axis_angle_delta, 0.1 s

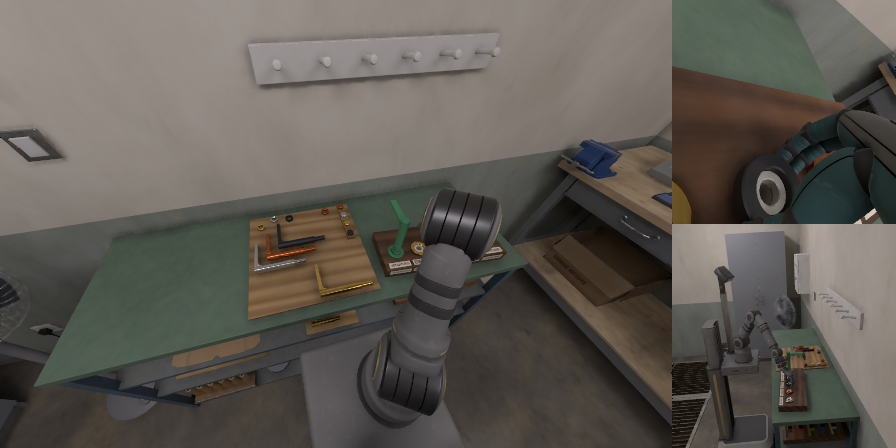R 389 -352 58, -1 -1 -100, 55 -83 0, 49, tips 13 7 105, 18 69 105, 3 68 105. Base. Camera 16 137 688, 65 -18 -73, -26 -97 0

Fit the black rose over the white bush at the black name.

position: 0.0 0.0 -0.2; gripper: 3.4; thumb: 0.2 2.2 -0.3; index: -0.1 -1.3 -0.2; middle: 0.1 -0.9 -0.2
base: 0.0 0.0 0.0
